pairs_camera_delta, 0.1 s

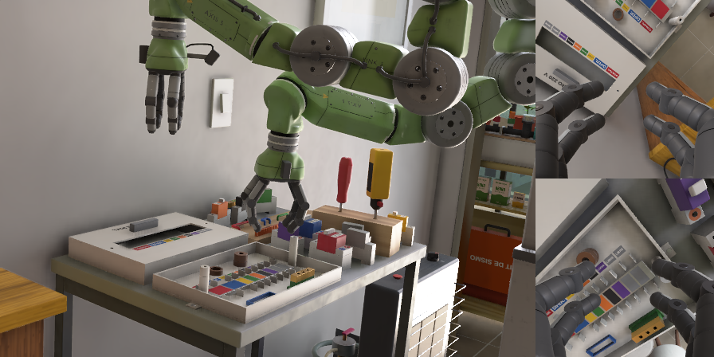R 9 86 1417, -12 96 25, 97 6 26, 52, tips 18 -35 147, 18 33 147, -18 34 147, -18 -33 147. L -184 -98 1288, -8 97 21, 0 21 -98, 39, tips 18 27 146, 18 -28 147, -18 -28 147, -18 28 147. Base. Camera 1313, 8 -98 -21

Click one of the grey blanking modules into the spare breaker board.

R: position x=+49 y=-4 z=+22 rotation rx=-1.7 ry=+13.8 rz=+2.1 grip=+12 thumb thumb_x=+0 thumb_y=-5 thumb_z=+0 index index_x=+0 index_y=+7 index_z=+0 middle middle_x=+0 middle_y=+7 middle_z=+0 ring ring_x=+0 ring_y=-7 ring_z=+0 | L: position x=+0 y=+0 z=+0 rotation rx=+0.0 ry=+0.0 rz=+0.1 grip=-1 thumb thumb_x=+0 thumb_y=-1 thumb_z=-1 index index_x=+0 index_y=+0 index_z=-1 middle middle_x=+0 middle_y=+0 middle_z=-1 ring ring_x=+0 ring_y=+0 ring_z=-1 | base forward=+0 left=+0 turn_left=+0.0
